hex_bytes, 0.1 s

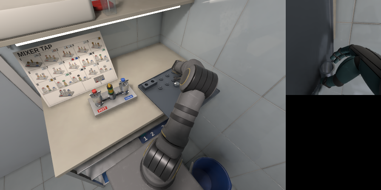R 356 559 521, 46 71 -53, 80 -8 59, 51, tips 13 7 105, 20 71 105, 6 71 106. Base. Head -34 50. Camera 592, 0 76 64, 100 0 0

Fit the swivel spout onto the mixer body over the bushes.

7FA7F980B8008008005C7800800800800800800800800800800800800800800
